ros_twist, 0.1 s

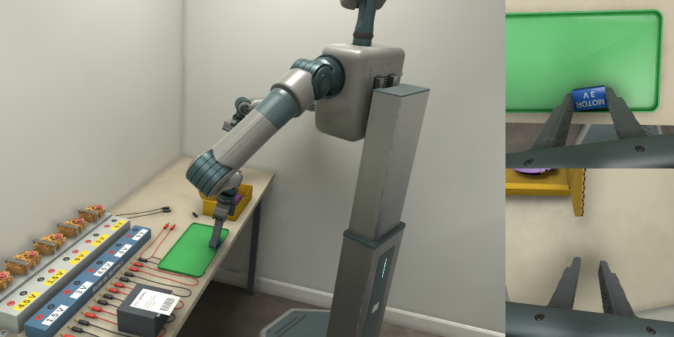R 697 -46 147, 18 10 -98, 93 29 20, 30. L 314 379 26, 14 10 -99, 60 -80 0, 51. Base. Camera -668 1284 860, 62 -69 -38, -72 -69 7

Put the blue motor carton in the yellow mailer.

right_twist: {linear: {x: 0.000, y: 0.000, z: 0.000}, angular: {x: 0.00, y: 0.00, z: 0.00}}
right_gripper: {position: 0.030}
left_twist: {linear: {x: -0.002, y: 0.006, z: 0.140}, angular: {x: 0.00, y: 0.00, z: 0.00}}
left_gripper: {position: 0.049}
cmd_vel: {linear: {x: 0.000, y: 0.000}, angular: {z: 0.00}}
